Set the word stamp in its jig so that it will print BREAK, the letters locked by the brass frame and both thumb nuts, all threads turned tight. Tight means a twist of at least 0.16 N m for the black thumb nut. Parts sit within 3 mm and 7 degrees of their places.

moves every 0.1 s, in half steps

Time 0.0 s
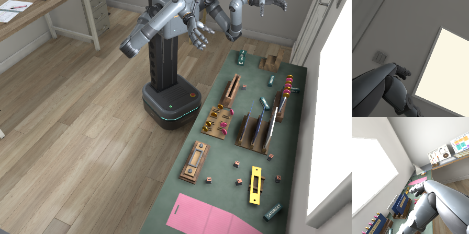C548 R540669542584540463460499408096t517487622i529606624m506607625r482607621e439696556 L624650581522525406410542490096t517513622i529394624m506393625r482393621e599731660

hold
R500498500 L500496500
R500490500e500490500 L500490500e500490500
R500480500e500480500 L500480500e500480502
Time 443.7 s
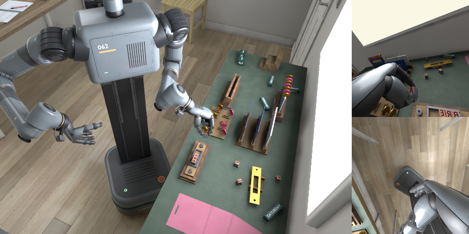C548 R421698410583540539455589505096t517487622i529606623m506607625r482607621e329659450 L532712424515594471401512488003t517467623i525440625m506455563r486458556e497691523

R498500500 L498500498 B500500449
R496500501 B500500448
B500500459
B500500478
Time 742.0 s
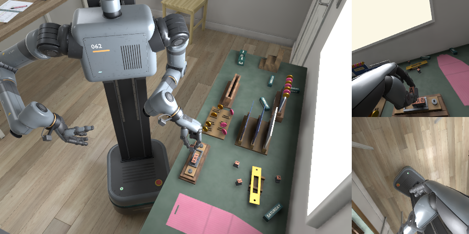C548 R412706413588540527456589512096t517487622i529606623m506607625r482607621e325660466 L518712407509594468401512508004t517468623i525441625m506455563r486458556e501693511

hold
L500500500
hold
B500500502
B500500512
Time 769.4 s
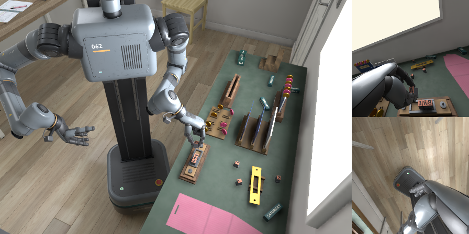C548 R413707413587540528456589511096t517487622i529606623m506607625r482607621e325660465 L522712412511594469401513502003t516467623i525440625m506455563r486458556e502691514

L492498492500504500500
L484496483500506502500
L481500478500508502500
L481502478498508500500
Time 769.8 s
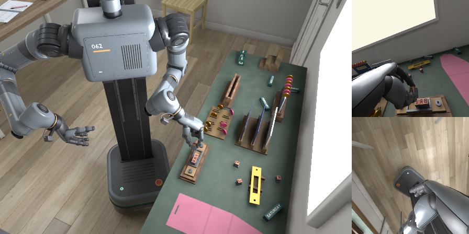C548 R413707413587540528456589511096t517487622i529606623m506607625r482607621e325660465 L520711409510594469401512506003t516467623i525440625m506455563r486458556e502693511

L487502489
hold
hold
hold
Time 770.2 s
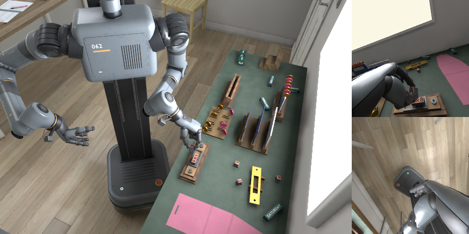C548 R413707413587540528456589511096t517487622i529606623m506607625r482607621e325660465 L518712408509594468401512508003t516467623i525440625m506455563r486458556e502693511

B500500502
B500500512
B500500529
R502500500 L502500500 B500500545
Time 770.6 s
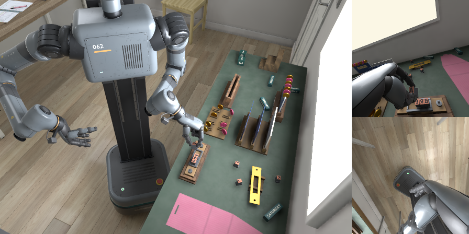C548 R416707412586540533455589509096t517487622i529606623m506607625r482607621e326660461 L522712412511594468401512502003t516467623i525440625m506455563r486458556e501693513

B500500552
L502502502 B500500546
L500500502 B500500531
B500500512
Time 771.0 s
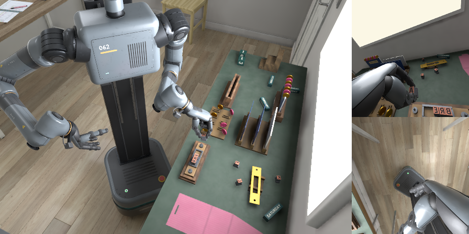C548 R426707409581540543455589503096t517487622i529606623m506607625r482607621e331660446 L531712423514594470401512490003t516467623i525440625m506455563r486458556e497693521

L498498498
hold
hold
hold
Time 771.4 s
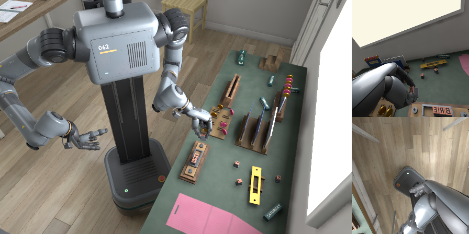C548 R426707409581540543455589503096t517487622i529606623m506607625r482607621e331660446 L530712422515594470401512490003t516467623i525440625m506455563r486458556e497693521

hold
hold
L507498511502496500500
L513496520502494500500
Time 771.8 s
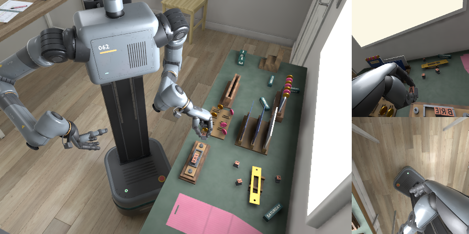C548 R425707409581540543455589503096t517487622i529606623m506607625r482607621e330660446 L531711424515594471401512489003t516467623i525440625m506455563r486458556e497693521

L516498523500494500500
L516504523500492500500
L509504514
hold
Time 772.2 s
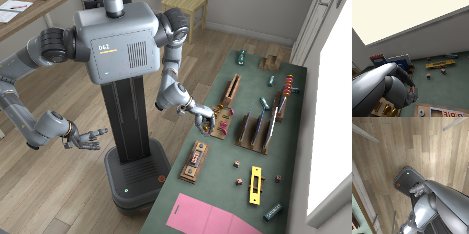C548 R426707409581540543455589503096t517487622i529606623m506607625r482607621e331660446 L534712427516594471402512485003t516467623i525440625m506455563r486458556e496692524

hold
hold
B500500499
B500500489
B500500471
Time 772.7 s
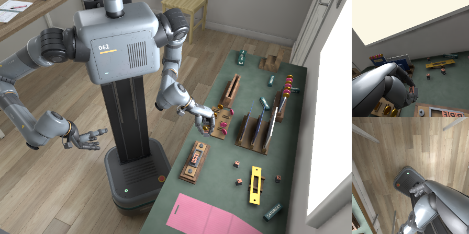C548 R425707409582540542455589504096t517487622i529606623m506607625r482607621e330660447 L533712427516594471402512485003t516467623i525440625m506455563r486458556e496691524

R498500500 L498498500 B500500453
B500500447
L498500498500500498500 B500500453
L500500500 B500500469
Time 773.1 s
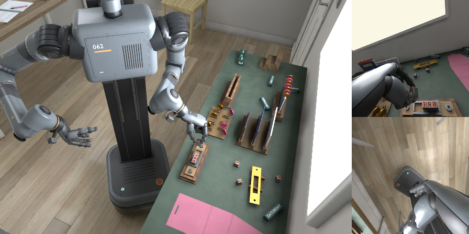C548 R414707412587540530456589510096t517487622i529606623m506607625r482607621e326660463 L523712414512594469401513500003t516467623i525440625m506455563r486458556e501692515

B500500488
R504500499
hold
Lt504485495i498517493
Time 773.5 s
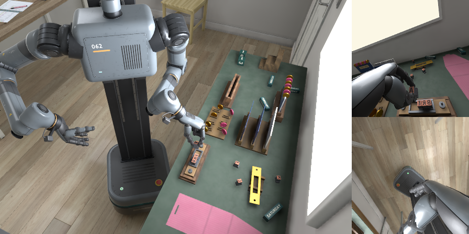C548 R413707413587540528456589511096t517487622i529606623m506607625r482607621e325660466 L522712412512594469401513502003t516467623i525440625m506455563r486458556e502691514

hold
hold
hold
L492498492500504502500
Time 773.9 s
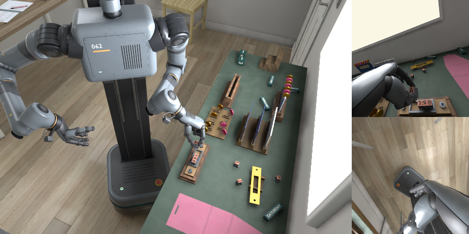C548 R413707413587540528456589511096t517487622i529606623m506607625r482607621e325660465 L522712412512594469401513502003t517468623i525441625m506455563r486458556e502691514

L484496483500506502500
L481500478500508502500
L481504480500508500500
L489502488
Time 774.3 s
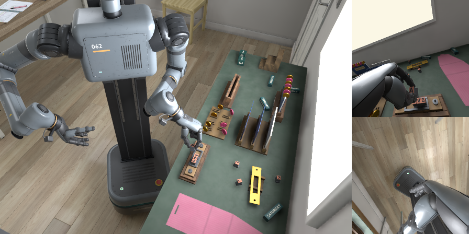C548 R413707413587540528456589511096t517487622i529606623m506607625r482607621e325660465 L518712408509594468401512507003t517468623i525441625m506455563r486458556e501693511

hold
hold
hold
B500500505
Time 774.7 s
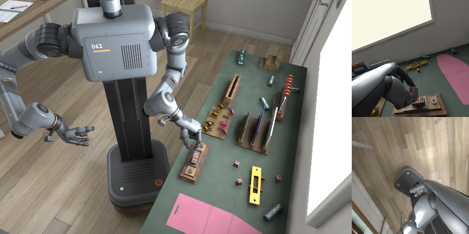C548 R413707413587540528456589511096t517487622i529606623m506607625r482607621e325660465 L518712408509594468401512508003t517468623i525441625m506455563r486458556e501693510

B500500520
B500500539
L502502502 B500500551
R504500499 B500500551
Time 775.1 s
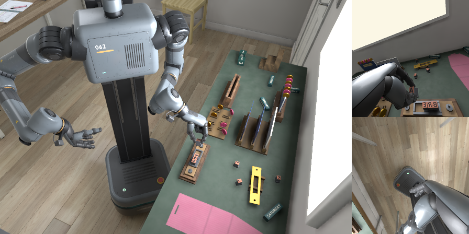C548 R421707410584540538455589506096t517487622i529606623m506607625r482607621e328660454 L527712417513594470401512496003t517468623i525441625m506455563r486458556e499693516

B500500540
L500498500 B500500522
hold
R496500501 L498498498
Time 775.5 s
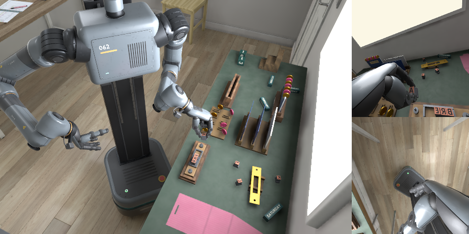C548 R426707409581540543455589503096t517487622i529606623m506607625r482607621e331660445 L531712423515594470401512490003t517468623i525441625m506455563r486458556e496693521

L498500498
hold
hold
hold
L500500502
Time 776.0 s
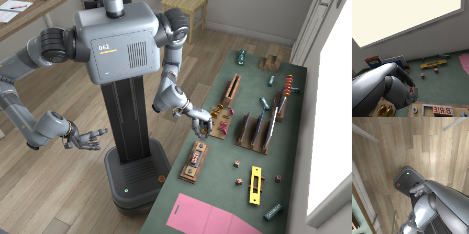C548 R426707409581540543455589503096t517487622i529606623m506607625r482607621e331660446 L530712422515594470401512490003t517468623i525441625m506455563r486458556e496693520

L507498511500498500500
L513496520500494500500
L516500523500492500500
L516502523500492498500
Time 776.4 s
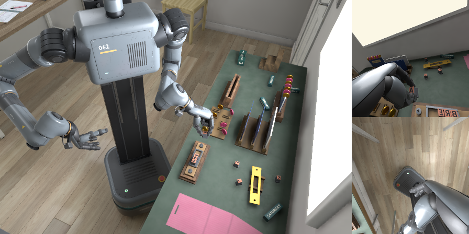C548 R426707409581540543455589503096t517487622i529606623m506607625r482607621e331660446 L532711426516594471402512487003t517468623i525441625m506455563r486458556e495692523

L509502514
hold
hold
hold
B500500495
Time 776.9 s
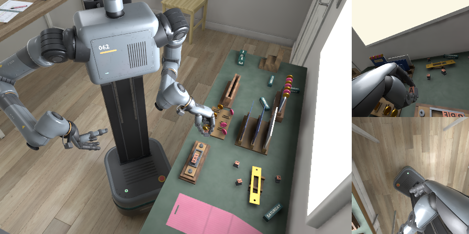C548 R426707409581540543455589503096t517487622i529606623m506607625r482607621e331660446 L534712427517594471402513485003t517468623i525441625m506455563r486458556e495691524

B500500480
B500500462
R498500500 L498498498 B500500449
R496500501 B500500449
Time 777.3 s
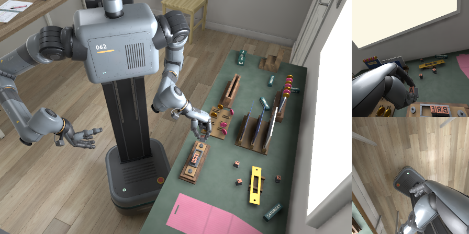C548 R418707411585540535455589508096t517487622i529606623m506607625r482607621e327660456 L528712419514594469401513494003t517468623i525441625m506455563r486458556e499691519

B500500459
B500500478
L502502502
R504500499
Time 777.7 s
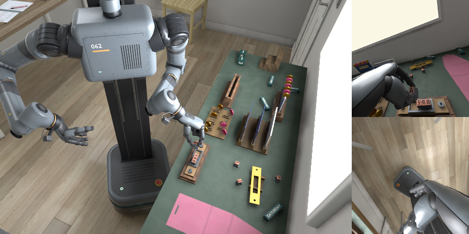C548 R412707413588540527456589511096t517487622i529606623m506607625r482607621e325660466 L522712412512594468401513503003t517468623i525441625m506455563r486458556e501691514

hold
hold
hold
hold
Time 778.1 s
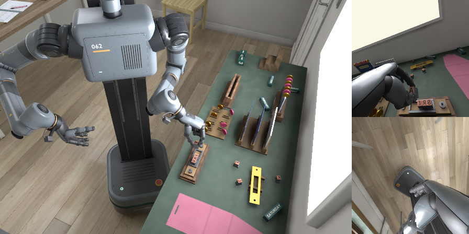C548 R413707413587540528456589511096t517487622i529606623m506607625r482607621e325660465 L522712412512594468401513502003t517468623i525441625m506455563r486458556e501691514

hold
L492498492500504502500
L484496483502506502500
L481498478500508500500
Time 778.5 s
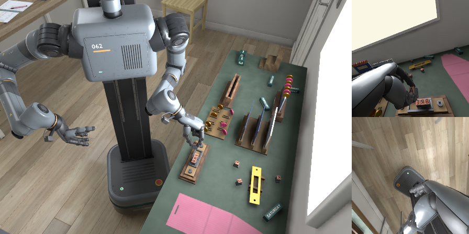C548 R413707413587540528456589511096t517487622i529606623m506607625r482607621e325660465 L520711410510594469401512504003t517468623i525441625m506455563r486458556e501692512

L481502480498508500500
L489504488
hold
hold
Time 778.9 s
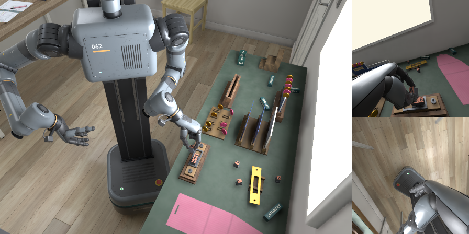C548 R413707413587540528456589511096t517487622i529606623m506607625r482607621e325660465 L518712407509594468401512508003t517468623i525441625m506455563r486458556e501693510

hold
B500500505
B500500520
B500500539
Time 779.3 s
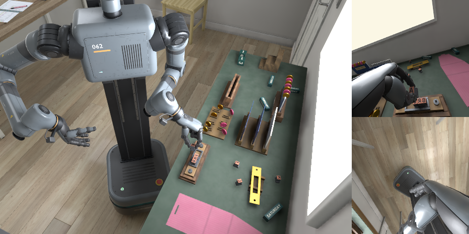C548 R415707412586540531456589510096t517487622i529606623m506607625r482607621e326660463 L520712410510594468401512504003t517468623i525441625m506455563r486458556e500693512

L502500502 B500500551
R504500499 B500500551
B500500541
B500500522
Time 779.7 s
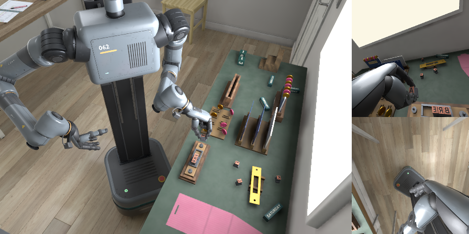C548 R426707409581540543455589503096t517487622i529606623m506607625r482607621e330660446 L531712422514594470401512490003t517468623i525441625m506455563r486458556e496693520

hold
R496500501 L498498498
hold
hold
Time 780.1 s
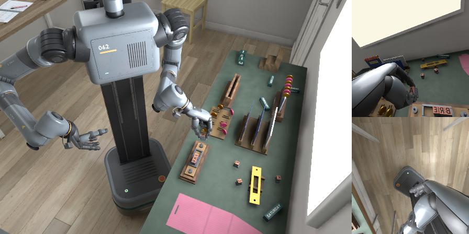C548 R425707409581540543455589503096t517487622i529606623m506607625r482607621e331660445 L530712422514594470401512490003t517468623i525441625m506455563r486458556e495693521

hold
hold
hold
L507498511500496500500
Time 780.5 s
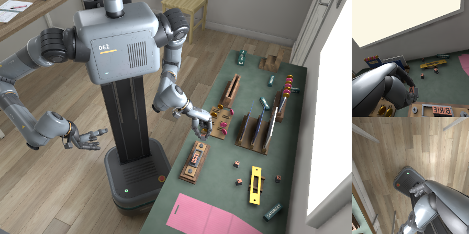C548 R426707409581540543455589503096t517487622i529606623m506607625r482607621e331660446 L530712422514594470401512490003t517468623i525441625m506455563r486458556e495693520

L513496520502494500500
L516500523502494500500
L516504523500492500500
L509502514
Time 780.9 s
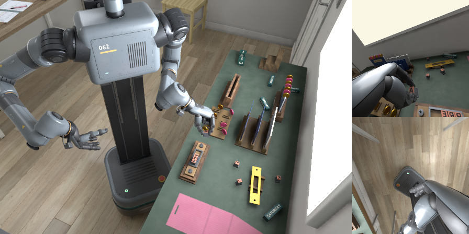C548 R426707409581540543455589503096t517487622i529606623m506607625r482607621e331660446 L534712427516594471402512485003t517468623i525441625m506455563r486458556e494692523

hold
L500500500
hold
B500500498
B500500489
B500500471
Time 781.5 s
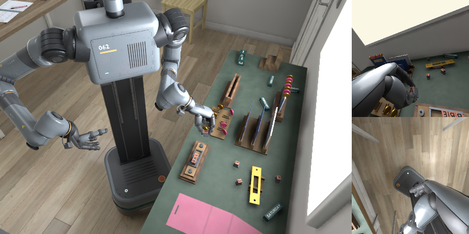C548 R425707409582540542455589504096t517487622i529606623m506607625r482607621e330660447 L533712426516594471402512486003t517468623i525441625m506455563r486458556e495691523

R498500500 B500500454
L498498498 B500500447
B500500453
B500500467
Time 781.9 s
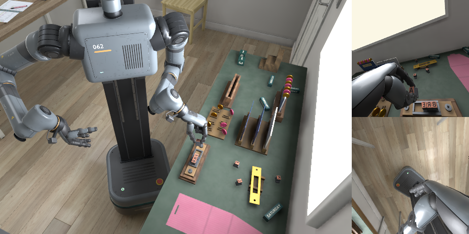C548 R414707412587540530456589510096t517487622i529606623m506607625r482607621e326660463 L523711414512594469401512500003t517468623i525441625m506455563r486458556e499692515

B500500486
R504500499 L502502502
hold
hold
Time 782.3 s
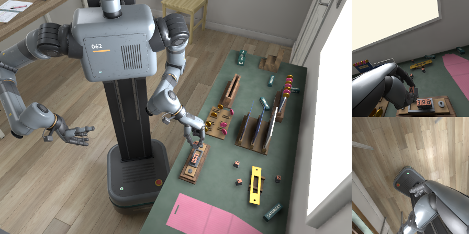C548 R412707413588540528456589511096t517487622i529606623m506607625r482607621e325660466 L522712412511594469401512503003t517468623i525441625m506455563r486458556e500691514

hold
hold
hold
L492498492500504500500e510504490
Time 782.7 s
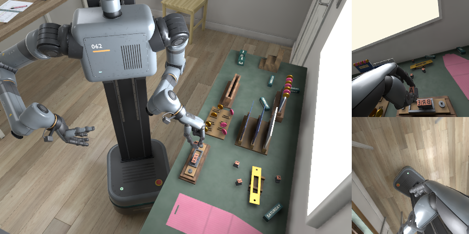C548 R412707413587540528456589511096t517487622i529606623m506607625r482607621e325660466 L522712412511594469401512502003t517468623i525441625m506455563r486458556e500691514

L484496483500506500500e516508482
L483500479500506500500e512508481
L483502479500508500500
L489502488
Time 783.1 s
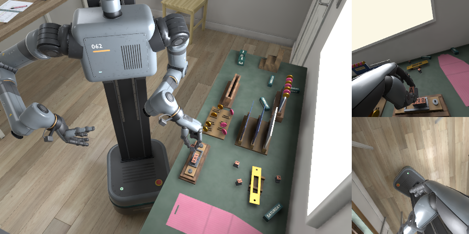C548 R412707413587540528456589511096t517487622i529606623m506607625r482607621e325660466 L518712408510594468401513507003t517468623i525441625m506455563r486458556e503693510

hold
hold
hold
L500500500 B500500505
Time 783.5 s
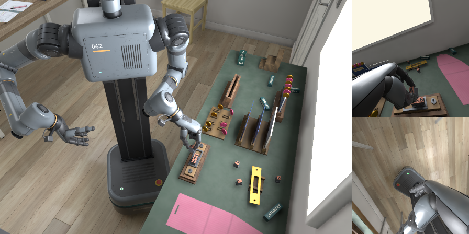C548 R412707413587540528456589511096t517487622i529606623m506607625r482607621e325660466 L518712407509594468401512508003t517468623i525441625m506455563r486458556e503693510

B500500520
B500500539
L502500502t503485496 B500500552
R504500499 B500500551
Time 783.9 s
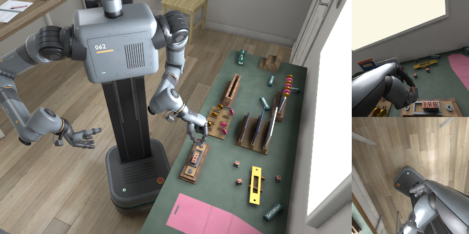C548 R421707410584540538455589506096t517487622i529606623m506607625r482607621e328660455 L527712417513594470401512496003t517468623i525441625m506455563r486458556e500693516

B500500540
B500500522
hold
R496500501 L498500498
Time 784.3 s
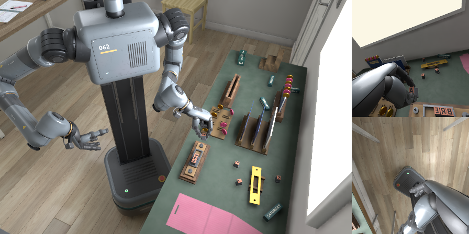C548 R426707409581540543455589503096t517487622i529606623m506607625r482607621e331660445 L531712423515594470401512490003t516468624i525441625m506455563r486458556e497693521

L498500498
hold
hold
hold
L500500502
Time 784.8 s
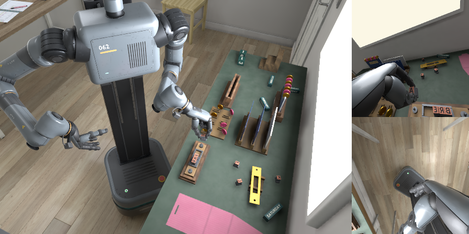C548 R425707409581540543455589503096t517487622i529606623m506607625r482607621e330660446 L530712422515594470401512491003t516468624i525441625m506455563r486458556e497693520

L507498511500496500500
L513496520500494502500
L516498523500492500500
L516504523500492498500
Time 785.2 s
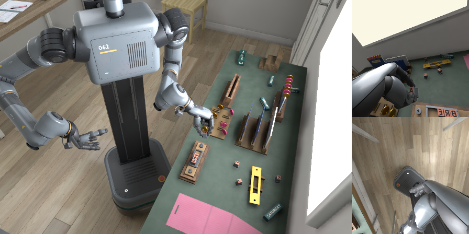C548 R425707409581540543455589503096t517487622i529606623m506607625r482607621e330660446 L532711425515594471402512487003t516468624i525441625m506455563r486458556e496692523

L509504514
hold
hold
hold
B500500495
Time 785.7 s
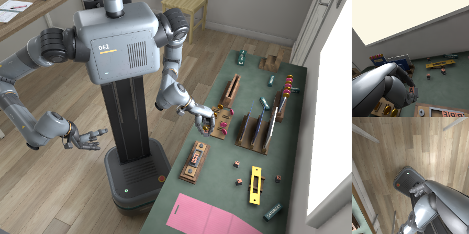C548 R425707409581540543455589503096t517487622i529606623m506607625r482607621e330660446 L534712427516594471402512485003t516468624i525441625m506455563r486458556e496691524

B500500480
B500500461
R498500500 L498498498 B500500449
R496500501 B500500449
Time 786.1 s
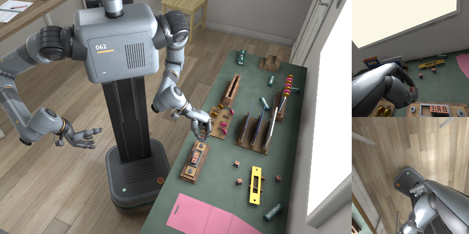C548 R418707411585540535455589508096t517487622i529606623m506607625r482607621e327660457 L528712418514594470401512494003t516468624i525441625m506455563r486458556e500691519

B500500459
B500500478
hold
R504500499 L504502501
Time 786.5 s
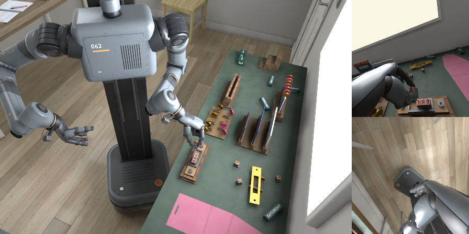C548 R412707413588540527456589512096t517487622i529606623m506607625r482607621e325660467 L521712411511594469401513503003t516468624i525441625m506455563r486458556e502692513

L502500502
hold
hold
hold
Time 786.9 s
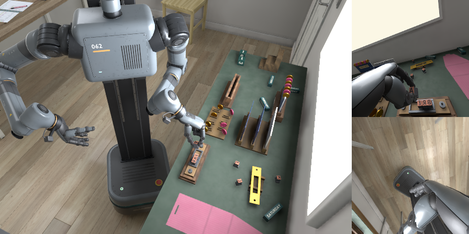C548 R412707413587540528456589511096t517487622i529606623m506607625r482607621e325660466 L522712412511594469401513502003t516468624i525441625m506455563r486458556e502691514

hold
L492498492500504500500
L484496483502506502500
L481500480500508502500
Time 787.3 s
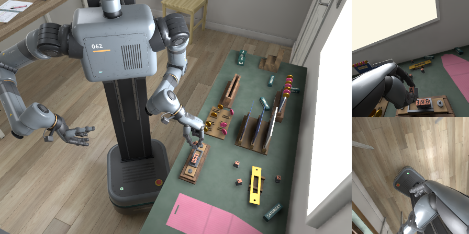C548 R413707413587540528456589511096t517487622i529606623m506607625r482607621e325660466 L520711410510595469401512504003t516468624i525441625m506455563r486458556e502692512

L481504480498508500500
L489504488
L497500497
hold
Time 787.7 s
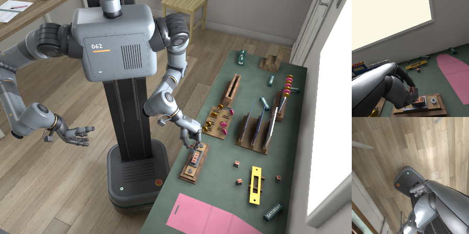C548 R412707413587540528456589511096t517487622i529606623m506607625r482607621e325660466 L518712408509594468401512508003t516468624i525441625m506455563r486458556e502693510

hold
B500500502
B500500512
B500500529
R502500500 B500500546
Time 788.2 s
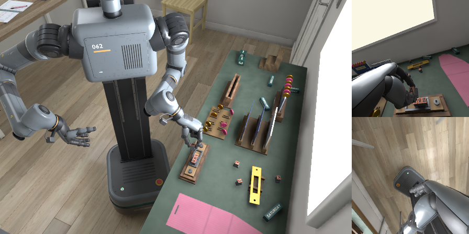C548 R415707412586540531456589510096t517487622i529606623m506607625r482607621e326660462 L520712410510594468401512504003t516468624i525441625m506455563r486458556e501693513

B500500552
B500500547
L502500502 B500500532
hold
